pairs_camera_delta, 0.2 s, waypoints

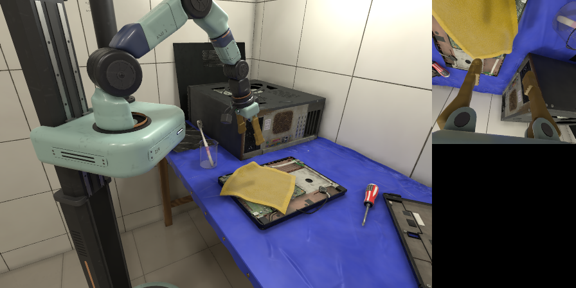R 113 -32 769, 26 76 60, -50 -42 75, 80. Camera 1235, 1 -90 -44

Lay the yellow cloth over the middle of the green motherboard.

done
